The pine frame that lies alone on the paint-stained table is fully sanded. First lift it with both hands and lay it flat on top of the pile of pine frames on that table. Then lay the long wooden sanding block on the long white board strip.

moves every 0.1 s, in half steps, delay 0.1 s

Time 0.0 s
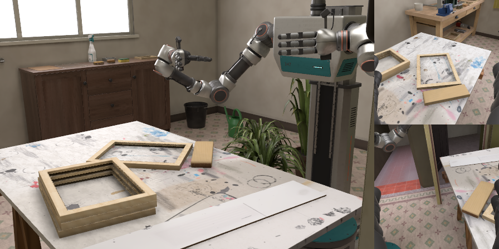C515 R504552693555507417416505446126t500425645i523574647m500574647r477574647e532599767 L576526571405507530531507595126t500576645i523426647m500426647r477426647e685578583

hold
B503500500
B511500500
B522500500
B532500500
B542500500
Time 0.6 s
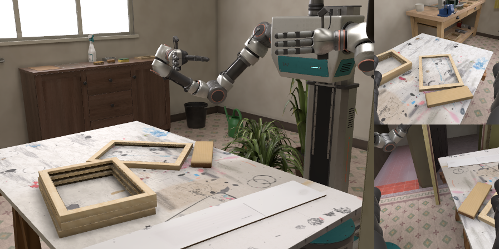C515 R499551690554507416416505446126t500425645i523574647m500574647r477574647e529599764 L571526568405507530530507595126t500576645i523426647m500426647r477426647e682578580

B550500500
B556500500
B560500500
B563500500
B565500500
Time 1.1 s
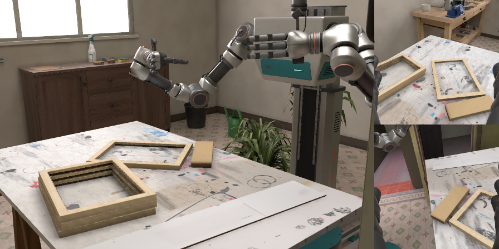C515 R475552670555507416416505446126t500425645i523574647m500574647r477574647e507599746 L547526548405507530530507595126t500576645i523426647m500426647r477426647e660578562

B564500500
B561500500
B557500500
B551500500
B543500500
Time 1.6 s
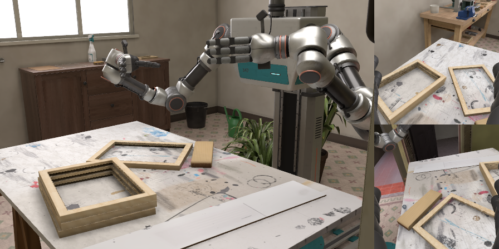C515 R448552648555507417416505446126t500425645i523574647m500574647r477574647e480599723 L520526526405507530531507595126t500576645i523426647m500426647r477426647e633578540

B535500500
B525500500
B515500500
hold
hold
